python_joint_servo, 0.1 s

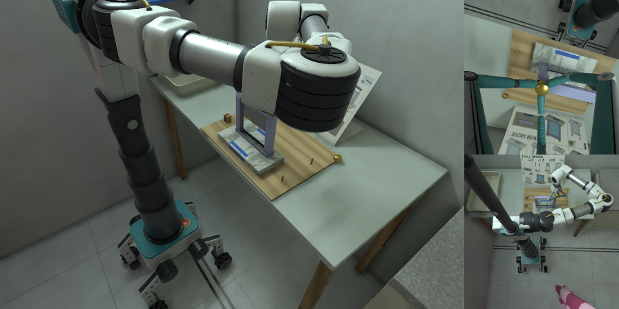R joints 85 77 -88 123 -94 88 154, 366 -298 1038, 0 0 -100, 32 95 0, 20, tips 0 -15 166, 14 9 167, -15 8 167. Torso joints 468. Base. Camera -144 -768 1530, 43 58 -69, 79 -61 -2
arm.servo_j([1.478, 1.338, -1.536, 2.139, -1.632, 1.537, 2.694])
arm.gripper.move(0.020)
arm.move_thumb(0.000, -0.015, 0.166)
arm.move_index(0.014, 0.009, 0.167)
arm.move_middle(-0.015, 0.008, 0.167)
torso.move(0.468)
base.move(0.000, 0.000, 0.000)

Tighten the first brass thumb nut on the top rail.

arm.servo_j([1.490, 1.340, -1.551, 2.136, -1.629, 1.531, 2.317])
arm.gripper.move(0.022)
arm.move_thumb(0.000, -0.016, 0.166)
arm.move_index(0.016, 0.009, 0.168)
arm.move_middle(-0.016, 0.009, 0.167)
torso.move(0.469)
